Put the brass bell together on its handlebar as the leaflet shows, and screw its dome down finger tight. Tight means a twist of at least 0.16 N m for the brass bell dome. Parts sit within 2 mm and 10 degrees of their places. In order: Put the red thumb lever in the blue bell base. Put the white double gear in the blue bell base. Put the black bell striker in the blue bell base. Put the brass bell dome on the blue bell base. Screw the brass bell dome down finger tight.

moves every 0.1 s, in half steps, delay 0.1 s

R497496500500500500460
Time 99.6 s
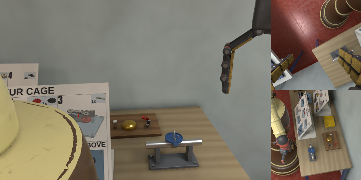C523 R562549358499600499408500539132e493404333

R491502511500504500460
R483512529500508500460
R470526556500516500500
R458538585501528499460
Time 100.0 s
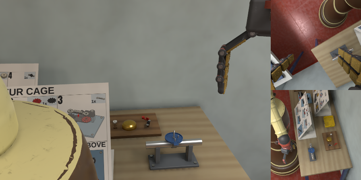C523 R559552364499600499411500545124e493405337

R448548605501542499460
R442552613500552500460
R441552614501558501460
R442552615503564500460
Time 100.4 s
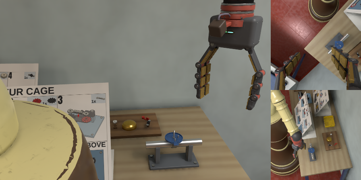C523 R548562387500600498431501572089e494411350

R441554614503568500460
R442554615503572500460
R442554615503574500460
R442554618504574499460
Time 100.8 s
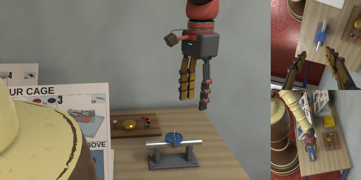C523 R538573407500600498468502595057e494417363

R440554617504574499463
R442554615503572500500
R442554615503570500500
R443554617503566500500
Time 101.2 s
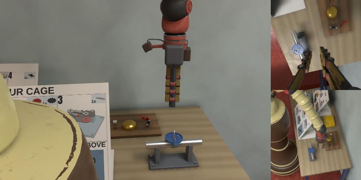C523 R527585431500600498519502598021e491428379

R443556614503562500500
R446556611503556500500
R451554599503546500500
R459546584504534499500
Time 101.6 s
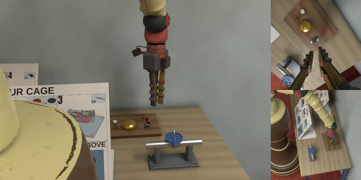C523 R514598457500600498560502580016e485446399

R471538558506522500500
R482528534
R493516517503504500500
hold
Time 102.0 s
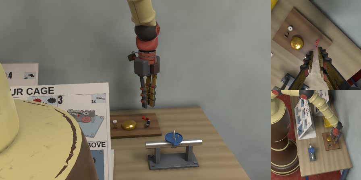C523 R510605466500600499568501573016e483454405

hold
hold
hold
hold
hold
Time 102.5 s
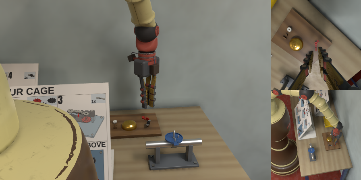C523 R510605466500600500568500573016e483454405

R502494496
hold
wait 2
R503510495
R505522493500502500500
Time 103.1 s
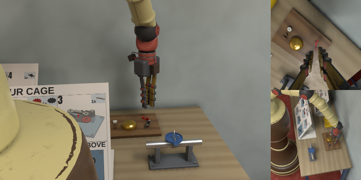C523 R510605466500600500568500573016e483453405

R506538492
R507542493501504501500
R505544490
R503536495
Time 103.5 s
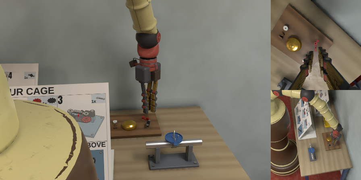C523 R511612465500600499570501572016e485459406

R500526497501500499500
R499518499
R497508497
hold
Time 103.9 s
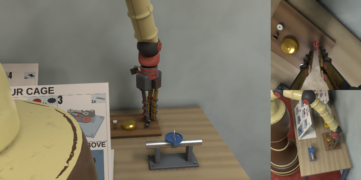C523 R511619465500600500570500571016e486464408

hold
R503496497500500500484
hold
hold
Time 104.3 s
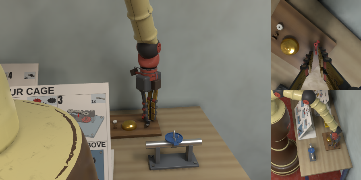C523 R511619465500600500570500571016e486464408

R499496499
hold
hold
hold
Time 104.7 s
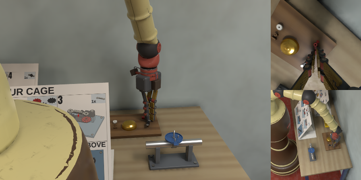C523 R511619465500600500570500571003e486464408

hold
hold
hold
hold
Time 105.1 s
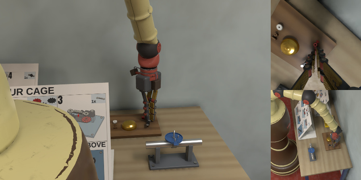C523 R511619465500600500570500571002e486464408

hold
R500494497
R500486497
R500476497
R500466497
R500462497
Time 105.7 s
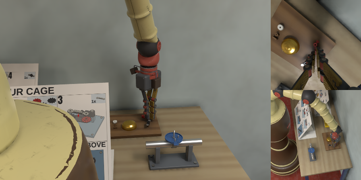C523 R511617465500600500570500571002e485463407

R500460497
R500466497
R500472497
R500480497
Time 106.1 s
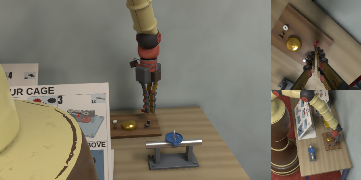C523 R511610465500600500570500571002e484456405

R500488497
hold
hold
R503484482500504500500
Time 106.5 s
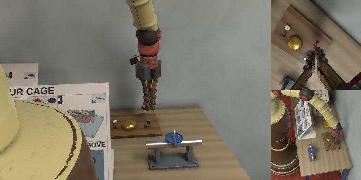C523 R511608465500600500570500571002e484455405

R504470459500508500500
R507452430500518500500
R509446404500528500500
R511442386500540500500
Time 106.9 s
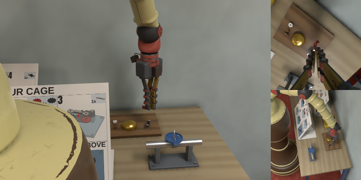C523 R512603458500600500574500567002e484448400

R510446376499546501500
R512452372499550501500
R514460370496550501500
R514464370496548501500
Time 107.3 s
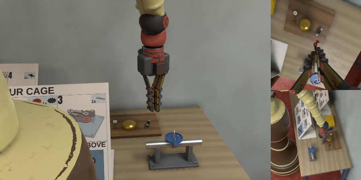C523 R514591430500600501593499537002e487430382

R512468375497544500500
R510476390497534500500
R507486408497524500500
R505498439497514500500
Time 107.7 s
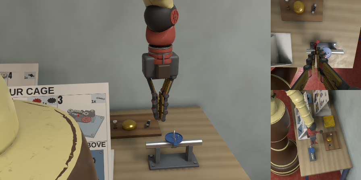C523 R517586409500600501599500512002e488423371

R502506463
R501506483
R499502493500500500500
hold
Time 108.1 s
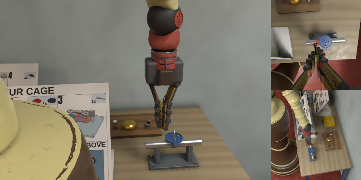C523 R517587400500600500600500506002e489422368

hold
hold
hold
hold
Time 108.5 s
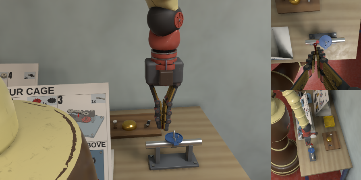C523 R517587400500600500600500506002e490422368

R497498500
hold
hold
hold
R519500488
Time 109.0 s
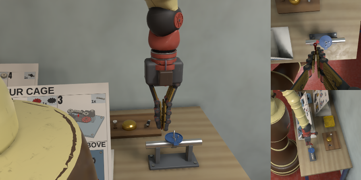C523 R517587400500600500600500506002e489422368

R539506481
R554518476
R552530478
R532536485
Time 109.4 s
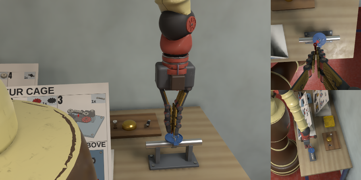C523 R525590396499600500600501506002e494424366

R512532495
R499516499500498497500
hold
R496496498
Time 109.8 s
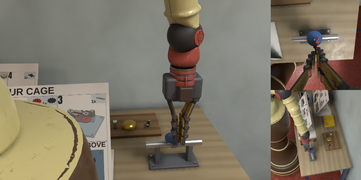C523 R528596395500600500600500507002e499429368

hold
hold
R497500500
R497502500
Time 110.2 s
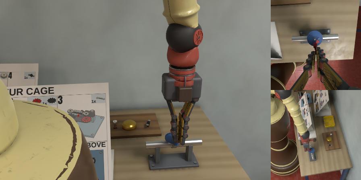C523 R528596395500600500600500507002e499429368

R496506498
R497506497
R497508497
R499506499
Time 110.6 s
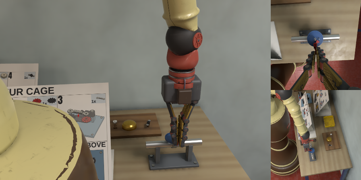C523 R528598395500600500600500507002e500431368

R499508499
R499508499
R499508499
R499506499
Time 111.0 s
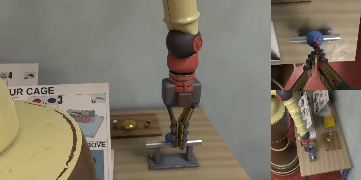C523 R528600395500600500600500507002e501432369

R499496499
hold
hold
hold
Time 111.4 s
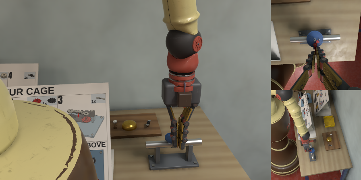C523 R528600395500600500600500507002e501432369

hold
hold
R497498497500500500514
R497498497500500500508
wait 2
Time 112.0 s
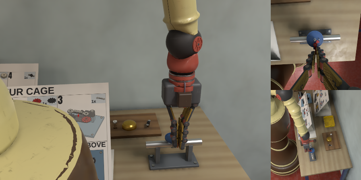C523 R528600395500600500600500507005e501432369

hold
hold
R497496500
hold
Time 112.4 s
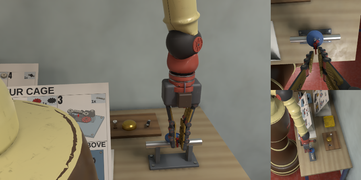C523 R528600395500600500600500507014e501432369

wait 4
R499478499
R496460501500500500512
R488450513500498500500
R473456530500492500500
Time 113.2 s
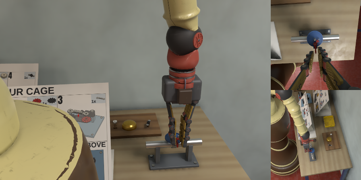C523 R528596396500600500600500507014e499429368

R451472565500482500500
R429490592500472500500
R416508607500464500500
R414514611500458500500
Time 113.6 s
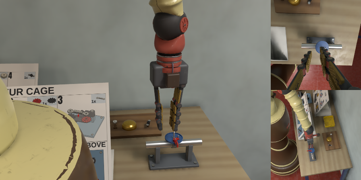C523 R519591407500600500598500518026e491426373

R413518609501452501500
R413518609501450501500
R414522608501450501500
R416526607501452501500
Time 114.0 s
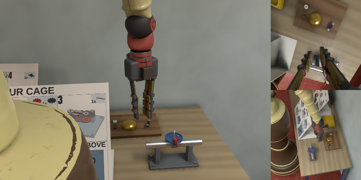C523 R502595430501600499588500548026e480432387

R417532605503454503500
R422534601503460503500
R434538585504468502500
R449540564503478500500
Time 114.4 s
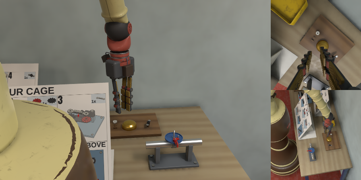C523 R483602454500600499566501575026e467444403

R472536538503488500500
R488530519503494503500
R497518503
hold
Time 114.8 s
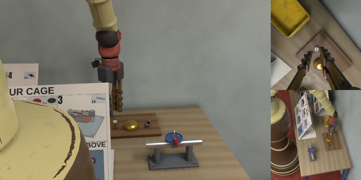C523 R477609461500600499559501580026e465450407

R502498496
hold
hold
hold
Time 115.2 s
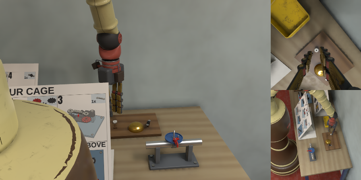C523 R477610461500600500559501581026e465451407

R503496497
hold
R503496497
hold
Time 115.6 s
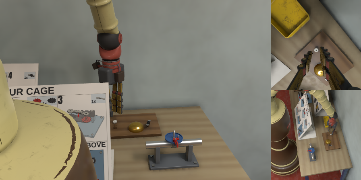C523 R478610461499600500559500580026e465451407

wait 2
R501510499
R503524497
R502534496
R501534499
